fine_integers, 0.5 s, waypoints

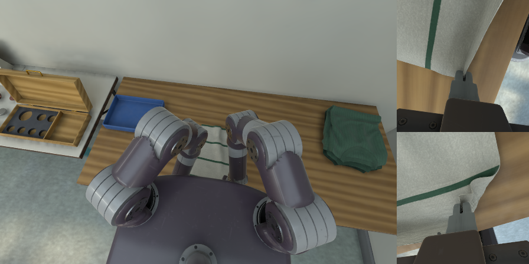R 224 -107 41, 0 5 -100, -23 -97 -5, 2. L 211 102 30, 13 -7 -99, -99 1 -13, 2. Base. Head 8 62. Camera 6 9 1025, 46 7 -88, 14 -99 0
22393,-10716,4147,-30737,3651,12,243,21092,10159,3007,-21629,22024,-2172,200,0,0,0,1408,10822

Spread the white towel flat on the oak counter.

21256,-12437,4877,-29651,9180,-94,537,21078,10128,3089,-21631,22028,-2161,33,-4,21,0,1412,10821
